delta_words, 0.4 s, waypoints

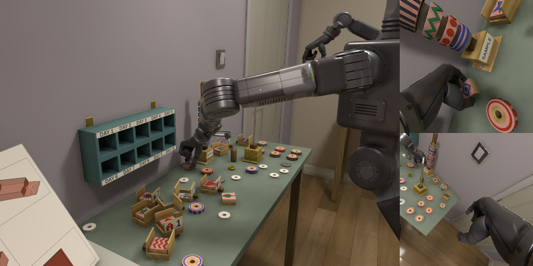R 532 95 1412, 0 100 0, -94 0 34, 35, tips 15 13 124, 15 81 126, 6 43 74, -10 40 66, -22 39 59. L -49 479 1134, -28 95 -13, 41 0 -91, 26, tips 15 -18 124, 15 -74 125, 6 -44 74, -10 -41 66, -21 -39 60. Base. Camera 499, 0 29 96, 100 1 0

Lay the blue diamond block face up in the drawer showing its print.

R right 0 open 1t499500500i500500500m500501499r500500500l500500500 L up 13 away 1 close 17t501485498i501515497m500500495r500500495l501500496 B500500500
